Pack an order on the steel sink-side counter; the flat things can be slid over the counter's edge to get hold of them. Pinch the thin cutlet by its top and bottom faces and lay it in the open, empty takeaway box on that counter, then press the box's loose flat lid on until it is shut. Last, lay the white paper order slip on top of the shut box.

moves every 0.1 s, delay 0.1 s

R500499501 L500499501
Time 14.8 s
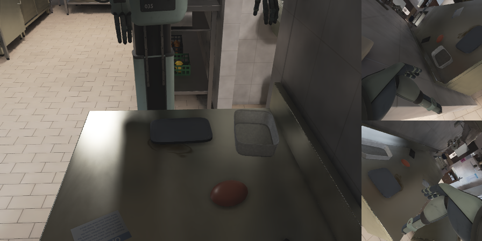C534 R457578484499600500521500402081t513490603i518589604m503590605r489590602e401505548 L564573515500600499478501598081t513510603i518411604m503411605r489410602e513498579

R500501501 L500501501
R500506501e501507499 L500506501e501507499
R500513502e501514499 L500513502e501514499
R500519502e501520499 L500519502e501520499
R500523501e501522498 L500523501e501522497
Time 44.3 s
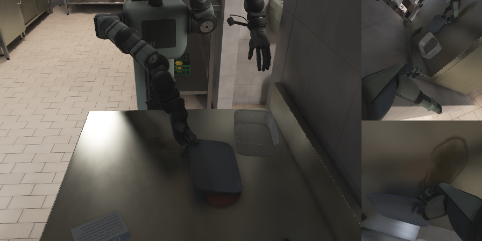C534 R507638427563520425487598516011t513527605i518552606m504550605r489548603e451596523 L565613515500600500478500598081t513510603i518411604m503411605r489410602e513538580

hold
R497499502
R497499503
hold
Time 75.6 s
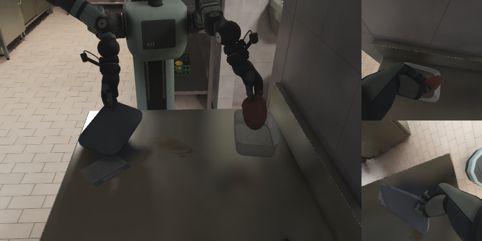C534 R443628463530523407475596516000t513534604i517545605m504544605r490541601e392559537 L549612444495558419427442464005t513472604i518454605m504454605r490459602e521572545

L501528503
L501528504
L502526504500500499500
L503523504501500498500
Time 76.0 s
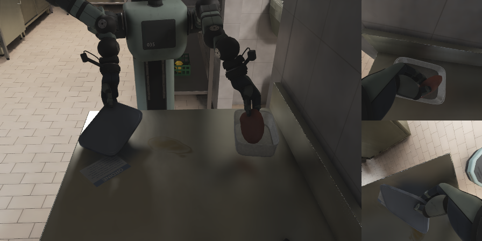C534 R443628463530523407475596516000t513534604i517545605m504544605r490541601e392559537 L549623444494558419427442464005t513472604i518454605m504454605r490459602e522574544

L505520504502500497500
L507518505502500496500
L508516506502500495500
L507515506502500495500t499492497i499505498m500502499
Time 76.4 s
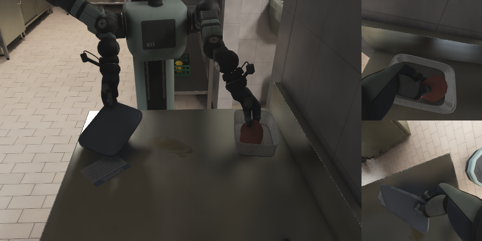C534 R443628463530523407475596516000t513534604i517545605m504544605r490541601e392559537 L551632444497560420425446462005t513472604i518454605m504454605r490459602e521578543

L505509504t500497499i500502499m500501499r500501500
Lt500501500i500499500m500499500r500499500
hold
Lt500501500i500499500m500499500r500498500
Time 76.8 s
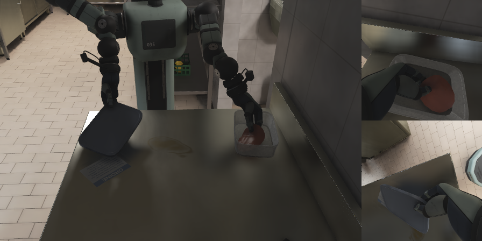C534 R443628463530523407475595516000t513534604i517545605m504544605r490541601e392559537 L553637446499562421422450462007t514472604i518453605m504453605r490459602e521579542

Lt500501500m500499500r500498500
Lt499503500i500497500m500497500r500496500
Lt499508500i500491499m500491500r500492500
L500500502t499508500i500490499r500490500
